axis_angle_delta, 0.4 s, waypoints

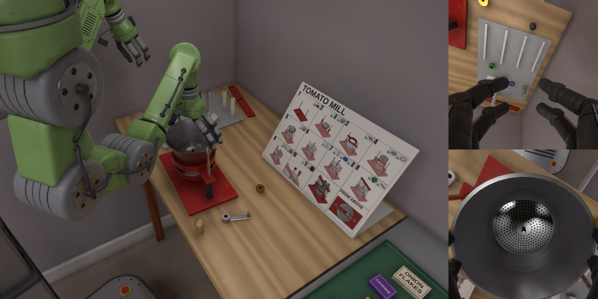R 455 -46 179, 0 0 -100, -25 97 0, 126, tips 19 -87 138, 18 87 138, -18 88 137, -18 -88 138. L 524 299 302, 31 -1 -95, 0 100 -1, 36, tips 18 26 146, 18 -26 147, -18 -26 147, -18 26 147. Base. Camera -39 -653 794, 55 52 -65, 69 -73 0

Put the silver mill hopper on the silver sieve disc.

right position: 0.0 0.1 -0.3; rotation: 0.27 -0.86 -0.44 0.1; thumb: -0.1 2.5 0.9; index: 0.1 -3.3 1.1; middle: 0.1 -3.7 1.2; ring: 0.1 3.5 1.2
left position: 0.0 0.0 0.0; gripper: 3.6; thumb: 0.0 0.0 0.0; index: 0.0 0.0 0.0; middle: 0.0 0.0 0.0; ring: 0.0 -0.1 0.0
base: 0.0 0.0 0.0
